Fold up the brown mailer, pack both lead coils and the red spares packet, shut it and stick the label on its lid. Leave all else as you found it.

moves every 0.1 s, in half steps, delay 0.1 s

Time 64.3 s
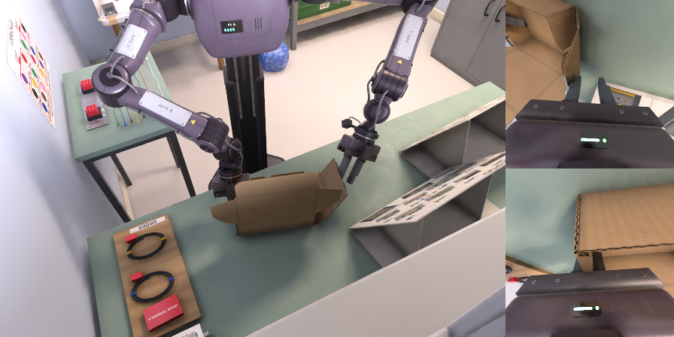C551 R476726385505588453599500511009e403634432 L550704399460575447584553512050e612619493

L428498480501500506500e484506451
L430512480e479514448
L430522482500500498500e475516444
L444536485501500486500
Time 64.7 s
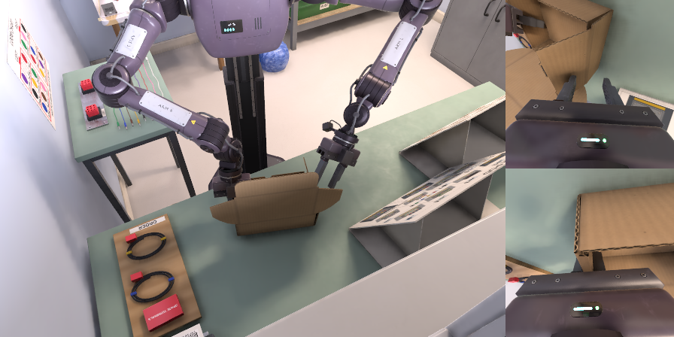C551 R476726385505588453599500511009e403634432 L534706394459574447583554512050e608621482

L461546485502500474497
L477552490505500465500
L493552493505500461495
L502544498505500461500
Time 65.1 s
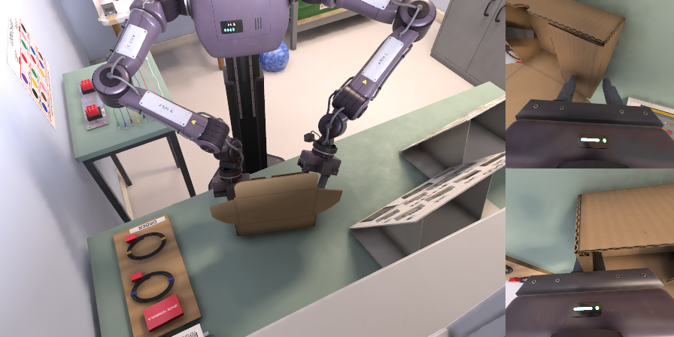C551 R476726385504588453599500510009e403634432 L529715392474582449592537512050e599624468

L506536501507500461500
L510528503507500461500e447502446
L512518503505498463462e450500452
L510512501502498476500
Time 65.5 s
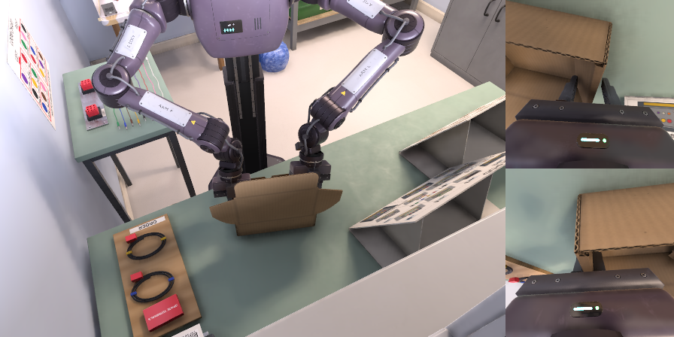C551 R476726385505588453599500510009e403634432 L530722392502588453599506514032e589625458

L508508501501500488500
R496520504 L512510501
hold
hold
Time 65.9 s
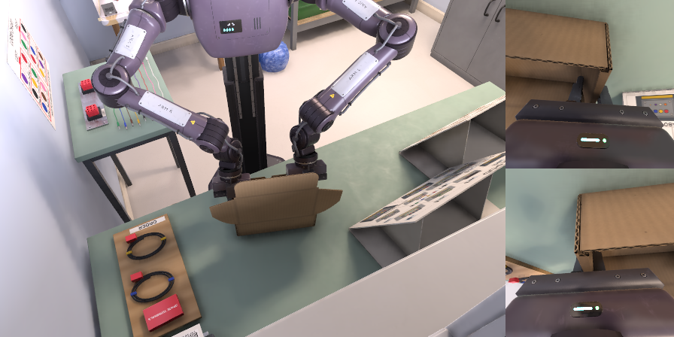C551 R476726385505588453599500510009e403634432 L530722392503588452599503513022e588625457

L510510501
L508508501
hold
L508514501
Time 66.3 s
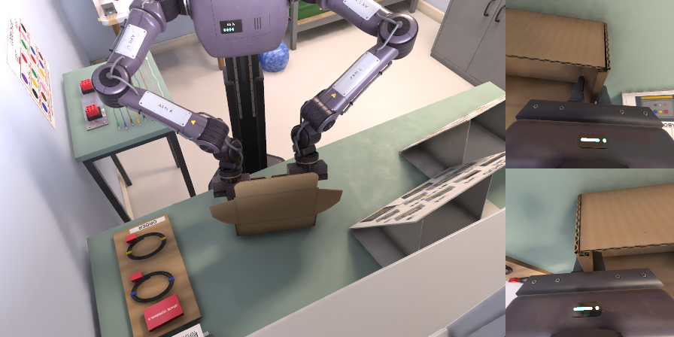C551 R476726385505588453599500510009e403634432 L530722392504588452599503513019e588625457

L506522501
L506530501
L506536501
L502542502
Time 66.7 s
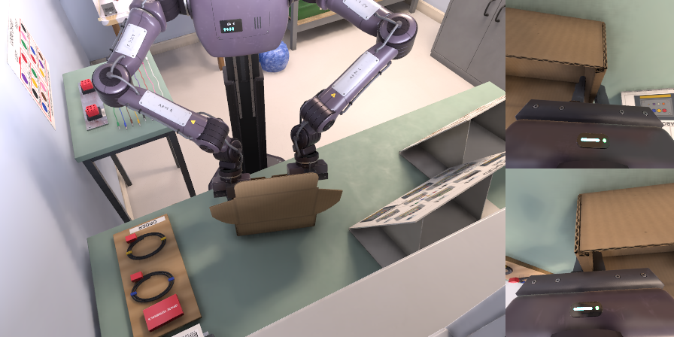C551 R475726385505588453599500510009e403634432 L531723392505587452599501513010e587626457

L498538500
L498532500
L498528502502498500497
L498526502
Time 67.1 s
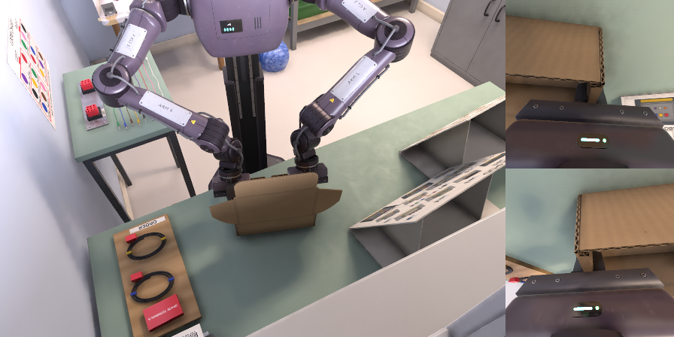C551 R475726385505588453599500510009e403634432 L531726392506588453599500513010e586628456

L498528502
hold
hold
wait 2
R500502498500500500500 L500502498500500500500
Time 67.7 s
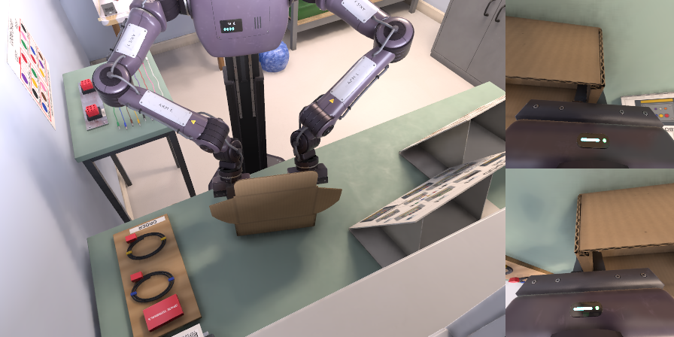C551 R475726385505588453599500510009e403634432 L531726392506588453599500513009e586628456

hold
hold
hold
hold
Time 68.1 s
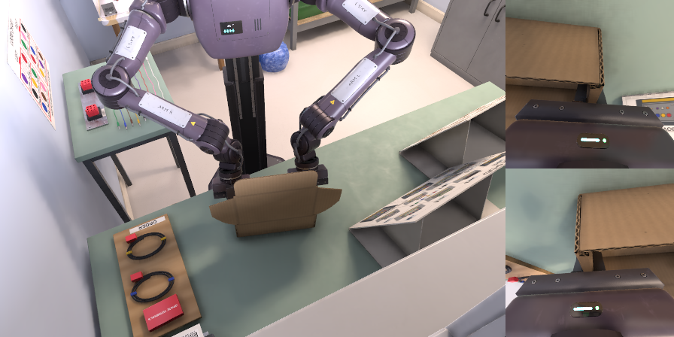C551 R475726384505588453599501511009e403634432 L531726391506588454599500512009e586628456

R500498504 L500498504500500500500
hold
hold
R498498502 L498498502
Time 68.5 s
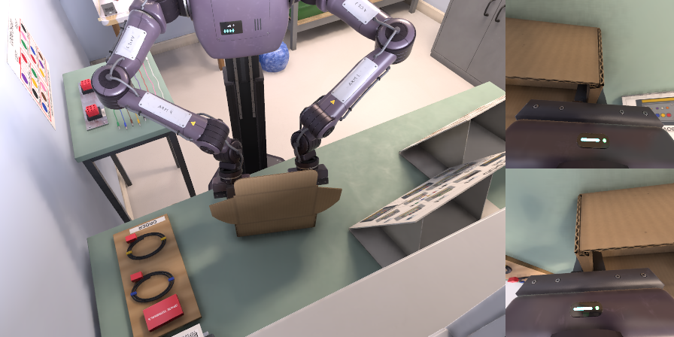C551 R476726385505588453599500511009e403634432 L532726391506588454599500512009e587627456

R498498502500500500521 L498498502498500500521
hold
hold
hold
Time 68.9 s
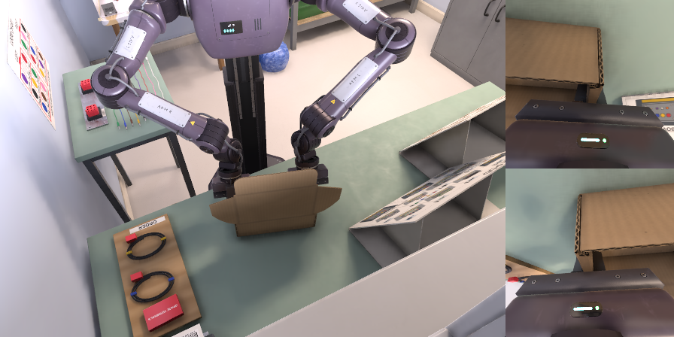C551 R475726385505588453599500511010e403634432 L531726392506588453599500512009e587627457

hold
hold
R500496504 L500498502500498500500
R499468512 L499496506500496500500
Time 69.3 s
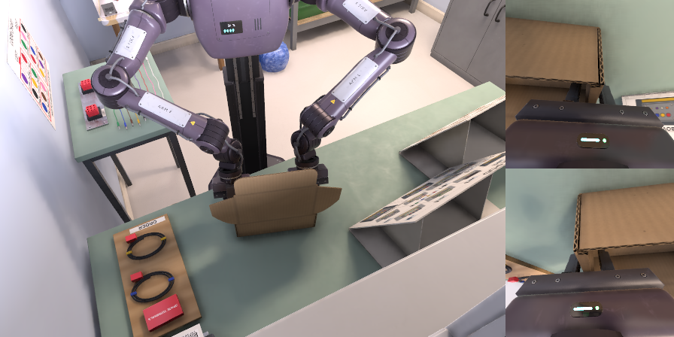C551 R476726385505588453599500511030e403634432 L532726391506588453599500512030e587627457

R500432520 L497492512
R496408518e488468495 L497478514
R489400513500500500512e485456493 L499462512
R462418499506494501500 L501456508500502502500
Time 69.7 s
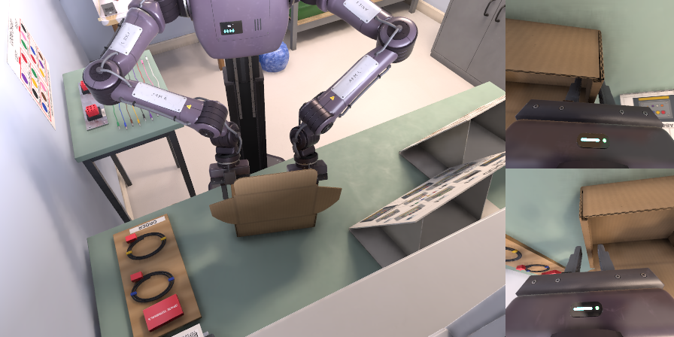C551 R474705388506588453599500512030e399627431 L531720394506588453599500513030e588626457

R430446482510488503500 L499458508500506502500
R407476470512484503500 L497458508498518500500
R399500465514482505500 L497458508498530500500
R398512463514482505500 L499458510498536502500e533470529
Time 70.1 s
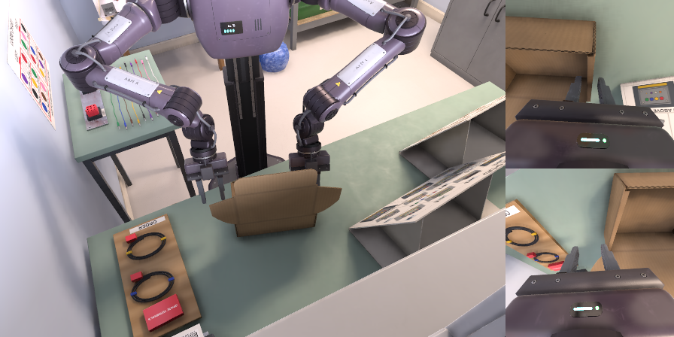C551 R453702381508593464597501524042e384621438 L531711395497588452600501496030e594621462

R402514462514482505500 L501458508496536502506e533468529
R403520464514482505500 L505458508496536502500
R407528466514482505500 L507458507498536502500
R413546469514482505500e504502498 L510458505498536502500
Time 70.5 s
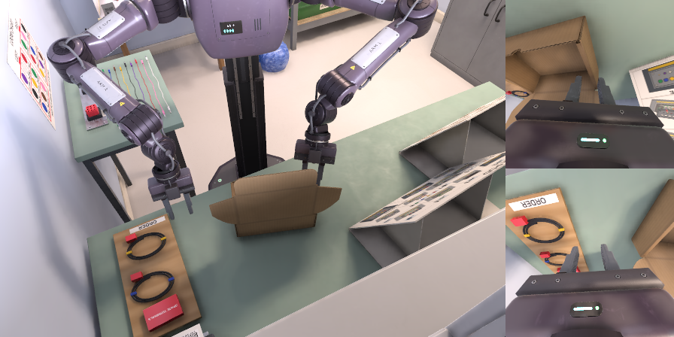C551 R432707372509597476593501538042e378620443 L532701397483587453595502469036e601615469

R423558472512484503500e515510489 L514460503496536504500
R454540484506490503500e515510489 L520462502496536504500
R486514497502496502500 L524464502498536502500
L528466500498536502500
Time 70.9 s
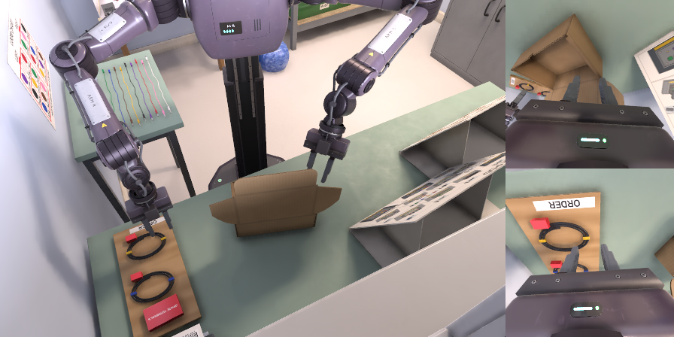C551 R423715369509598482590500543042e380621442 L536694397470585457584503447036e607611478

R502496504 L530468499496536502500
L530470497496536502500
L530470495498536502500
L529472491498536502500
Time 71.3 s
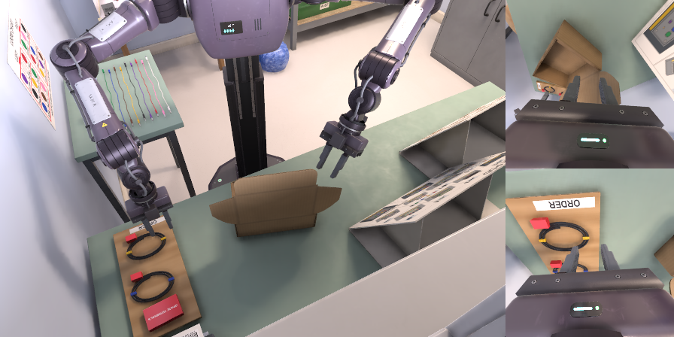C551 R424714369509598481590500543042e380621442 L543686395456584467563503423036e609609483

L529474487496534502500e491484487
L529478481496534502500e484480473
L526482476496536502500e476482460
L520492470498536502500e471490446
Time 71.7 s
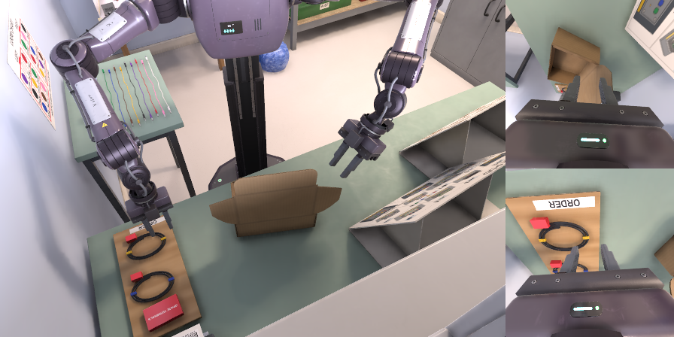C551 R424714369509598481590500543042e380621442 L549682391448582477543502410036e607605479

L515502465498536500500
L513506463496536500500
L511506465496534502500
L506502479498522502500
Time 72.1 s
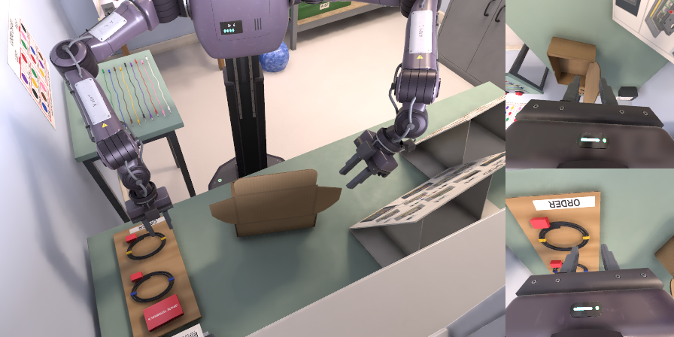C551 R424715369509598481590500543042e380621442 L552683383442581491517501401036e597603465

hold
hold
L500498504
hold
